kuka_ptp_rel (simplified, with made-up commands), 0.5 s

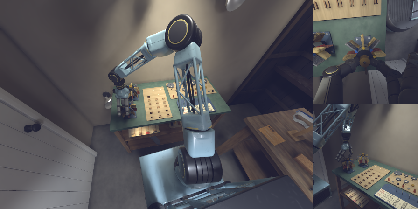R joints 11 47 50 105 -43 52 -108, 640 276 177, -5 1 -100, -97 23 5, 24, tips 0 -28 176, 30 118 163, 0 20 178, -30 119 162. Torso joints 559. Camera 13 184 903, 60 -16 -79, -26 -96 0

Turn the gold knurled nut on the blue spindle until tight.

PTP_REL {A1 -7.01, A2 -5.79, A3 -11.84, A4 1.57, A5 11.13, A6 -8.41, A7 43.85}
GRIP(9.1)
SET_index({index_x 0.0, index_y -8.4, index_z 5.4})
SET_ring({ring_x 0.0, ring_y -11.8, ring_z 8.0})
